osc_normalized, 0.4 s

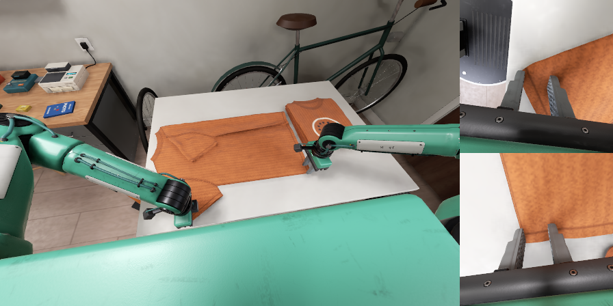R 417 -397 15, -1 0 -100, 100 0 -1, 31. L 294 113 15, 0 1 -100, 100 1 0, 32. Base. Head -9 56. Camera 124 -12 648, 55 -8 -83, -15 -99 0

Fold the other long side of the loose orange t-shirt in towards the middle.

[-0.002, 0.001, -0.019, 0.000, 0.000, 0.000, 0.43, -0.002, 0.000, -0.016, 0.000, 0.000, 0.000, 0.42, 0.000, 0.000, 0.000, 0.000, 0.000]
